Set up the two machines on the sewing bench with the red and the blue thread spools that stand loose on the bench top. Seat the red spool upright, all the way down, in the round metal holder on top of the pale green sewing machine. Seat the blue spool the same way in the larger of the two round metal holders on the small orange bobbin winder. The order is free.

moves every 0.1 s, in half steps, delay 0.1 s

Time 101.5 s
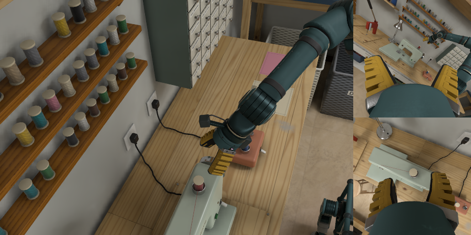C548 R509676379445583490483500598066e600614434 L666661290402507519515459590087e750603333

hold
hold
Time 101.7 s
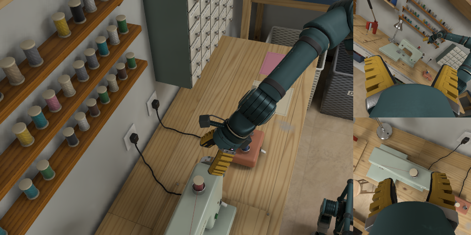C548 R509676378445583490483500598066e600614434 L666661290402507519515459590087e750602333

hold
hold
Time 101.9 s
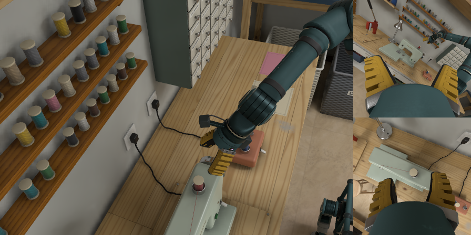C548 R509676378445583490483500598066e600614434 L666661290402507519515459590087e750602333

hold
hold
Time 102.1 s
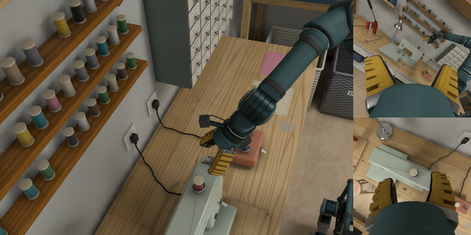C548 R509676378445583490483500598066e600614434 L666661290402507519515459590087e750602333

hold
hold
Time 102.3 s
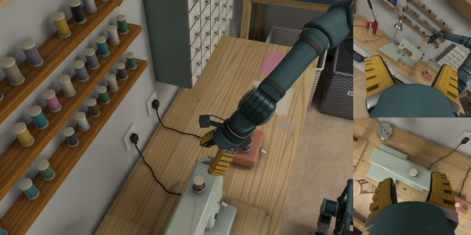C548 R509676378445583490483500598066e600614434 L666661290402507519515459590087e750602333

done
